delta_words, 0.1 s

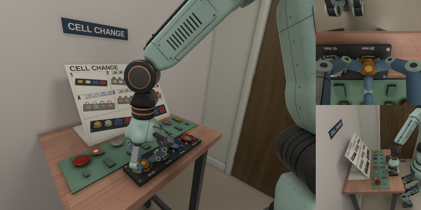R -34 293 344, -1 100 0, -97 -1 -25, 26, tips 0 -22 132, 19 11 132, -17 10 132. Base. Camera 1179, 1 31 95, 100 -3 0

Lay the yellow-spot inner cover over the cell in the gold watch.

R right 0 open 5t500496500i503502500m497501500 B500500500
